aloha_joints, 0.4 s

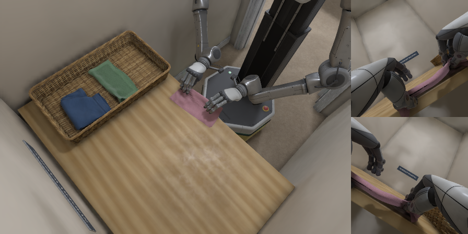R joints 22 19 -76 64 -87 -56 138, 568 9 30, 75 25 -61, 61 12 79, 0, tips 17 41 136, 26 54 136, 8 54 137, -11 52 132. L joints 1 26 -49 75 -103 -47 138, 537 148 33, 79 -7 -61, -61 -2 -79, 54, tips 13 -16 134, 25 -86 135, 6 -87 135, -11 -86 131. Torso joints 892. Base. Camera 1070 496 1089, -31 -34 -89, -80 60 6
[0.024, 0.449, -0.849, 1.313, -1.793, -0.827, 2.415, 0.52, 0.013, -0.016, 0.134, 0.025, -0.086, 0.135, 0.006, -0.087, 0.135, -0.011, -0.086, 0.131, 0.384, 0.335, -1.321, 1.114, -1.514, -0.970, 2.416, 0.00, 0.017, 0.041, 0.136, 0.026, 0.054, 0.136, 0.008, 0.054, 0.137, -0.011, 0.052, 0.132, 0.892, 0.000, 0.000, 0.000]

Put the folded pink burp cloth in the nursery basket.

[0.020, 0.449, -0.853, 1.312, -1.798, -0.833, 2.419, 0.46, 0.013, -0.015, 0.134, 0.025, -0.078, 0.135, 0.006, -0.078, 0.135, -0.011, -0.078, 0.132, 0.384, 0.335, -1.321, 1.115, -1.514, -0.970, 2.415, 0.00, 0.020, 0.063, 0.128, 0.022, 0.042, 0.131, 0.006, 0.046, 0.133, -0.011, 0.052, 0.132, 0.892, 0.000, 0.000, 0.000]
